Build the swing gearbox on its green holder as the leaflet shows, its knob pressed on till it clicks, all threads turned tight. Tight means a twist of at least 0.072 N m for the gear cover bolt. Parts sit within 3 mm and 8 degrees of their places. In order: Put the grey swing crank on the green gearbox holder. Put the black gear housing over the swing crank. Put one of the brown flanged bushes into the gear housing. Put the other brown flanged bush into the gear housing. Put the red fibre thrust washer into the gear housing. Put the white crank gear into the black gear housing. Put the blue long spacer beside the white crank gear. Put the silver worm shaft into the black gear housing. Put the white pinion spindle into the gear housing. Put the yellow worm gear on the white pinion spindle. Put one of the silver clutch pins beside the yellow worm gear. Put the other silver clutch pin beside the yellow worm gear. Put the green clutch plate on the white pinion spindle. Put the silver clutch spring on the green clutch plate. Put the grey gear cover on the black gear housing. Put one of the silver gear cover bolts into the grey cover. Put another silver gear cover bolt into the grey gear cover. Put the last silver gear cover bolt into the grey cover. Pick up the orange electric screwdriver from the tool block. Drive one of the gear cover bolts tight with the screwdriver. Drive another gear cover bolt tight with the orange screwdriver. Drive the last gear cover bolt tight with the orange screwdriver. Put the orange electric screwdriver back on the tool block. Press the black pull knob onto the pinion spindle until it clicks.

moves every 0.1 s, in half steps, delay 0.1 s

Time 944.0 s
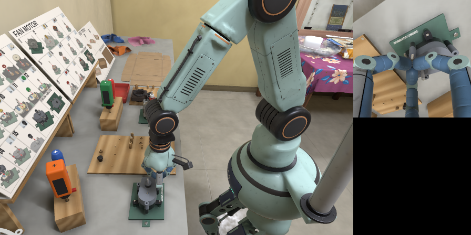C537 R496645361500600500417500444003t500491633i508505633m492505633e544513377

R498512501
R498524501
R497524499
R498520501
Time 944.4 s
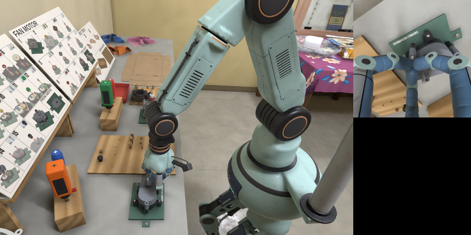C537 R495648361500600500417500444003t500491633i508505633m492505633e542514376

R498512501
hold
hold
hold
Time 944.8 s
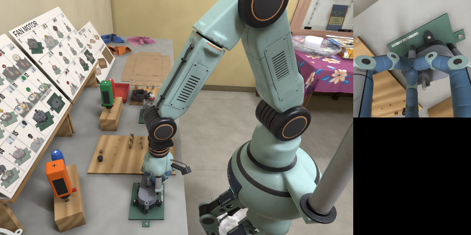C537 R495650361500600500417500444003t500491633i508505633m491505633e540515376

Rt500503498i497498498m503498498
Rt500499500i499500500m501500500
Rt500498500i502501500m498501500
Rt500495500i504502500m496502500
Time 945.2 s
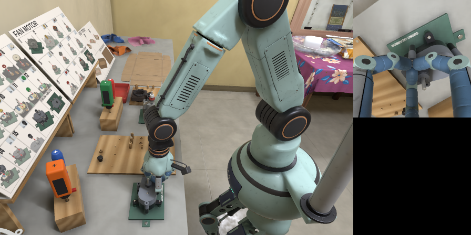C537 R495650361500600500417500444003t500490633i508505633m491505633e540515376

Rt500493500i507504500m494504500
Ri505503500
hold
hold
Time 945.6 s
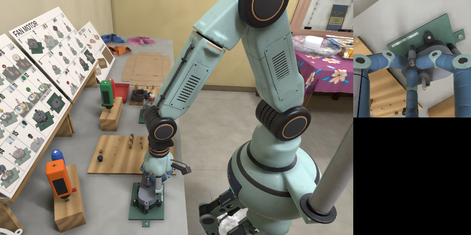C537 R495650361500600500417500444017t500483633i514508633m486508633e540515376

hold
hold
R500492500
R500482500
R500476500
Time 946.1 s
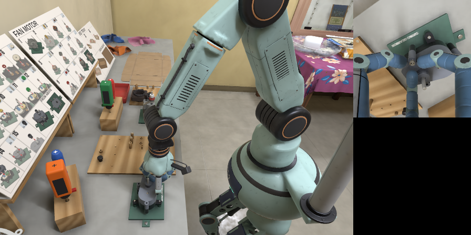C537 R495650361500600500417500444018t500483633i515508633m485509633e540515376

R500476500
R500482500
hold
hold
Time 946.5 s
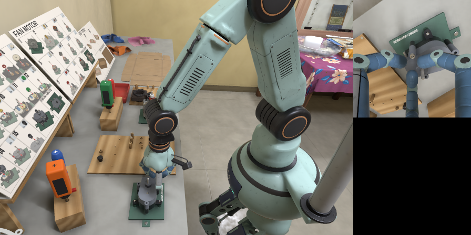C537 R495645361500600500417500444018t500483633i515508633m485509633e544513377

hold
R491490517500504500500
R481482536500510500500
R467488564500516500500
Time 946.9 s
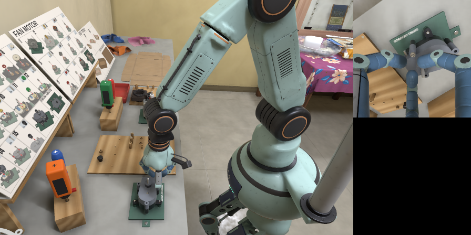C537 R494644362500600500417500445018t500483633i515508633m485509633e544512378

R457498586500520500500
R450500595500522500500
R451500596501522502500
R452500598503522501500
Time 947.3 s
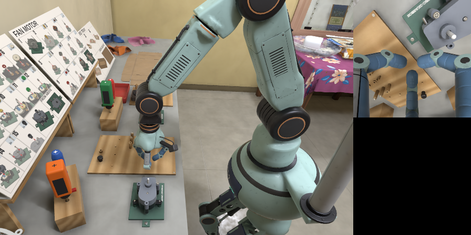C537 R485642379500600499410500457018t500483633i515508633m485509633e541514384

R451502596503522501500
R451502596500522500500
R451502596500522500500
R451502596503522501500
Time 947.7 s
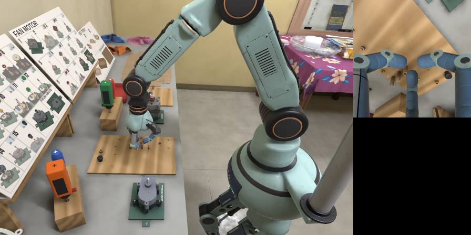C537 R474642401500600499404500473018t500483633i515508633m485509633e534518392

R452508591503522501500
R461534574501520502500
R474558551501518502500
R487558526503512501500
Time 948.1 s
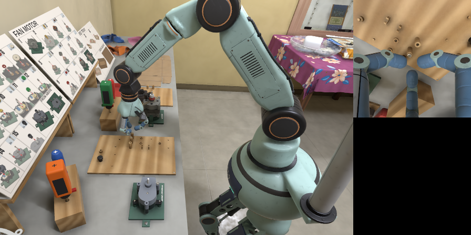C537 R464646420500600499401500489018t500483633i515508633m485509633e526526401

R497544506
R502524499
hold
hold
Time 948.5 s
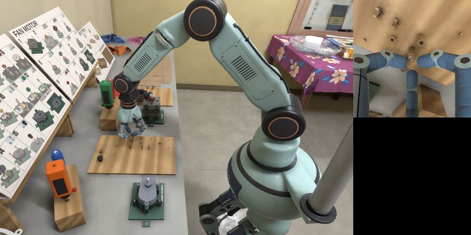C537 R462655423500600500400500495018t500483633i515508633m485509633e521532404

hold
R500510500
R498520501
R498522501
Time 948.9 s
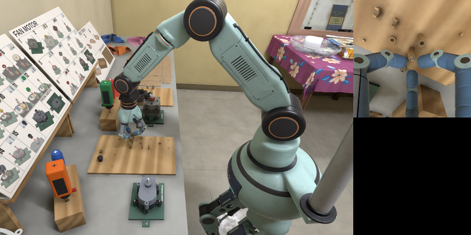C537 R463656424500600500400500495018t500483633i515508633m485509633e520532404

R500516500
hold
hold
hold
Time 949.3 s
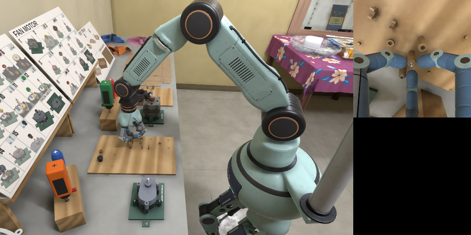C537 R462659424500600500400500495018t500483633i515508633m485509633e519534404

Rt500505500i495497500m505497500
hold
Rt500505500
Rt500504500i495497500m505497500
Rt500504500i495497500m505497500
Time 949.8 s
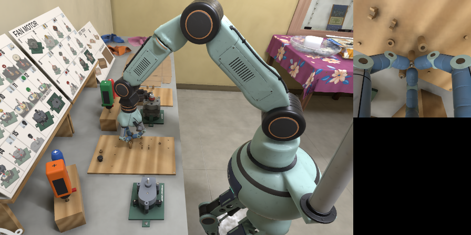C537 R462659424500600500400500494008t500488633i510506633m490506633e519534404

Rt500505500i495497500m505497500
Rt500501499i498499498m502499498
Rt500503497i495497495m505497495
R500500500
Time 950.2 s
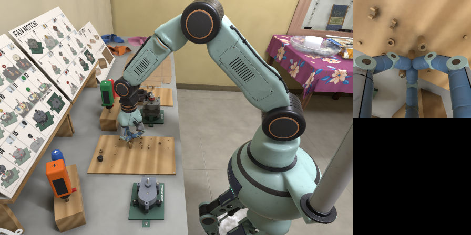C537 R462659424500600500400500494003t500490634i508504634m492505634e519534404

R500492500
R500472500t500504497m505497496
R501450502i494497495m506497495
R503434489500496500500
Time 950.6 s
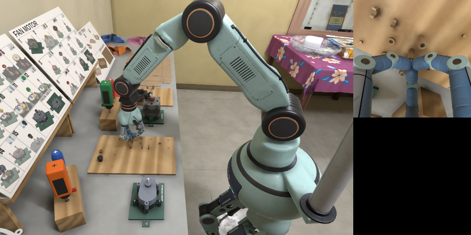C537 R462656424500600500400500494003t500490633i508504633m492504633e520532404

R508426466500488500500
R513442438500480500500
R520472413499478498500
R524492404499480498500
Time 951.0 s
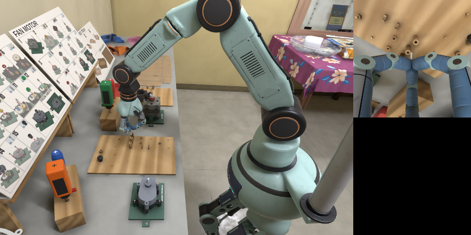C537 R464642416499600500401499486003t500490633i508504633m492505633e528524398

R524500399499480498500
R524500399500480500500
R524500399498480501500
R525498401497478499500
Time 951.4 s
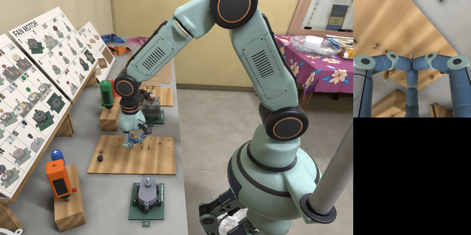C537 R470641394500600501404500471003t500490633i508504633m492505633e533519389

R525500401499478498500
R524500404499480498500
R522500408497482499500
R518502426498486501500
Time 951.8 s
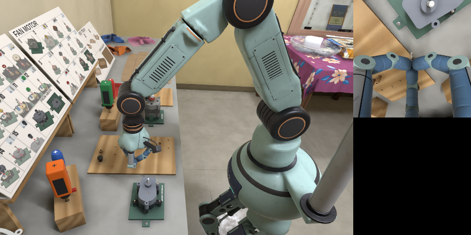C537 R476641372500600501410500455003t500490633i508504633m492505633e536517381

R513506449
R508506473
R503504489
hold
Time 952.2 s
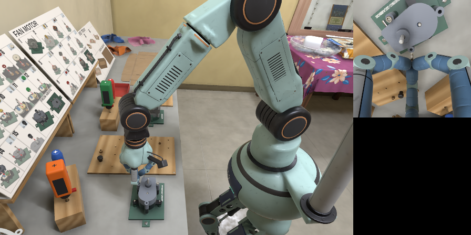C537 R479642360499600500413500450003t500490633i508504633m492505633e537517376

hold
R502504503
R505508504
R504508503
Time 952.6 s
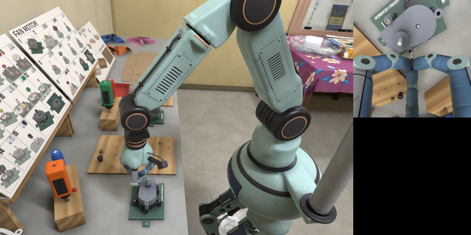C537 R479643360500600500413500450003t500490633i508504633m492505633e536517376

R503506501
R500506500
R500506500
R500504500
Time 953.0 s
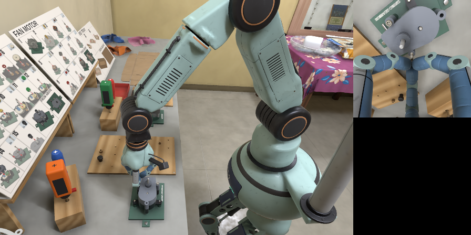C537 R479645360500600500413500450003t500490633i508504633m492505633e536518376

hold
hold
R498512501
R498524501
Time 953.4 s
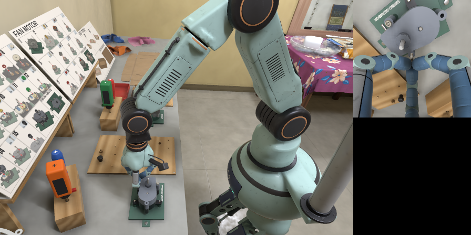C537 R480645360500600500413500450003t500490633i508504633m492505633e535518376

R498526501
R498520501
R498510501
hold
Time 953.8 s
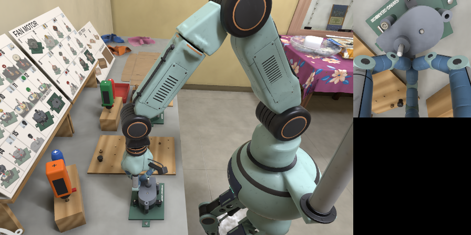C537 R479650361500600500413500450003t500490633i508504633m492505633e532521375

hold
Rt500505496i494496495m506496496
Rt500503498i497498498m503498498
Rt500501500i499500500m501500500
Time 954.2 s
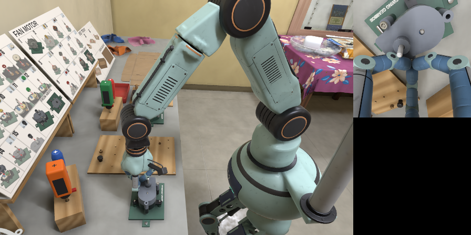C537 R479650361500600500413500450003t500490632i508504633m492505633e532521375

Rt500498500i502501500m498501500
Rt500495500i504502500m496502500
Rt500493500i507504500m493504500
hold
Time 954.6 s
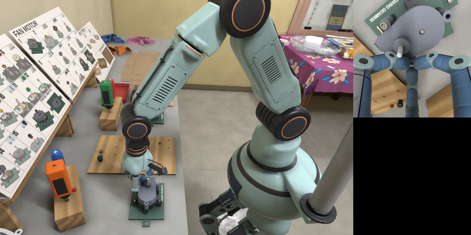C537 R479650361500600500413500450011t500486633i511506633m489506633e532521375

hold
hold
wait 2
R500494500
R500484500
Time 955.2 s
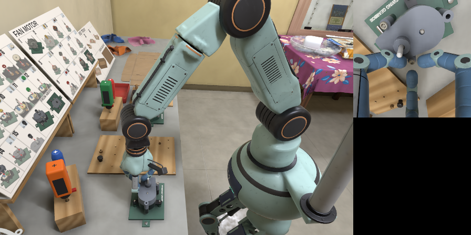C537 R479650361500600500413500450018t500483633i515508633m485509633e532521375

R500476500
R500476500
R500482500
R500492500
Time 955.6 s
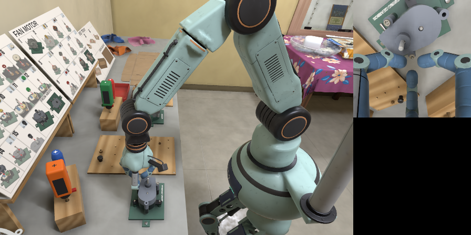C537 R479645361499600500413500450019t500483633i515508633m485509633e535518376

hold
hold
R495490519500494500500
R489482543500486500500
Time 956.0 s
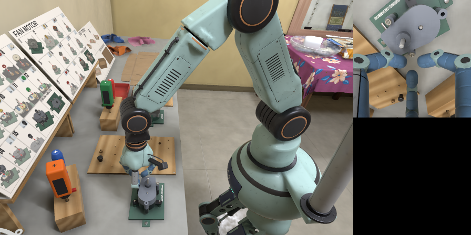C537 R479645361500600500414500449019t500483633i515508633m485509633e536518377

R483486572499480498500
R478496595500476500500
R475502606500474500500
R477502609502474499500
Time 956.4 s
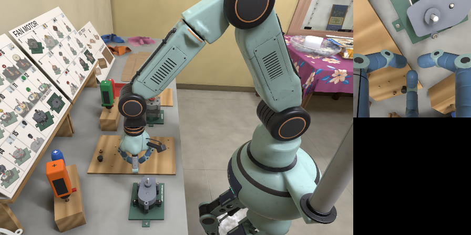C537 R475642375500600499421499438019t500483633i515508633m485509633e535517382

R477500609502474499500
R475500606501474502500
R475500606501474502500
R475500606503474501500
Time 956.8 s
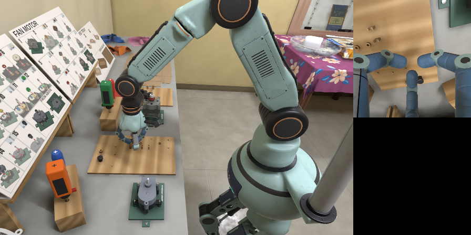C537 R469642402500600499437499422019t500483633i515508633m485509633e531521394

R475502606502474499500
R475508603502474499500
R481532584503474501500
R488556560501476502500
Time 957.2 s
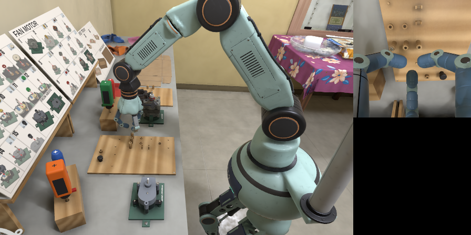C537 R463644425501600499454500411019t500483633i515508633m485509633e525528404

R493558532501486502500
R498546508
R500524500
hold
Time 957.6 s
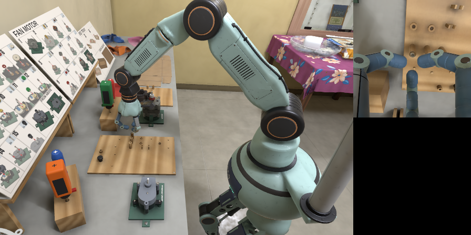C537 R462655431500600499462500407019t500483633i515508633m485509633e520533407

hold
hold
R499510498500498500500
R501522497
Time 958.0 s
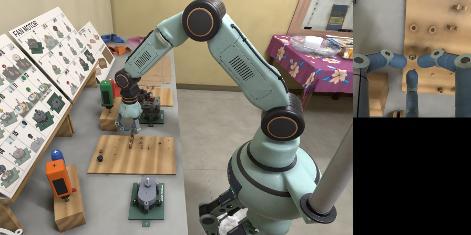C537 R462656431500600500463500407019t500483633i515508633m485509633e520534408

R499522498
R500516500
hold
hold
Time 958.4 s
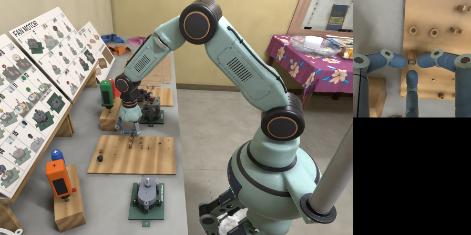C537 R462659431500600500463500407019t500483633i515508633m485509633e518536408

hold
Rt500505500i495497500m505497500
hold
Rt500505500i495497500m505497500
Rt500504500i495497499m505497499
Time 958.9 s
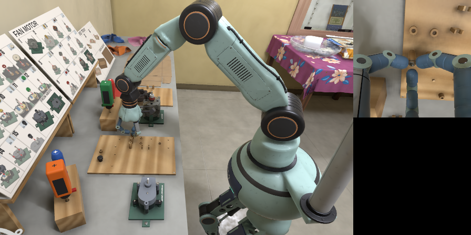C537 R462659431500600500463500407011t500486633i512507633m488507633e518536408

Rt500504500i495497499m505497499
Rt500505500i495497500m505497500
Rt500501499i498499499m501499499
Rt500502497i496498496m504498496
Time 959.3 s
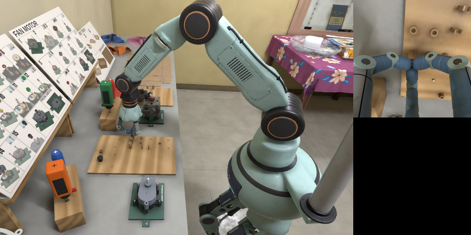C537 R462659431500600500463500407003t500490634i508505634m492504634e519535408

R500500500t500503497i495497495m505498495
R500490500
R500468500m505497496
R500440500t500504497
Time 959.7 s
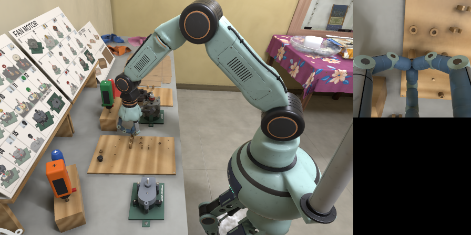C537 R462658431500600500463500407003t500490633i508504633m492504633e519535408

R504424486i494497495
R508420466
R517436440i493496495m506497495
R525468413
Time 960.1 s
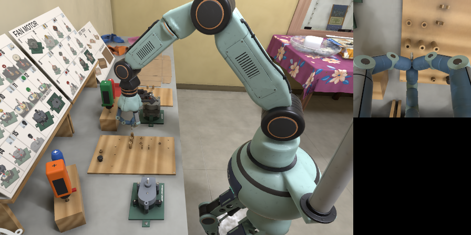C537 R463641426500600500463500407003t500490632i508504633m492504633e529524401

R528492399499502498500
R529500397
R529500397
R529500397500500500500
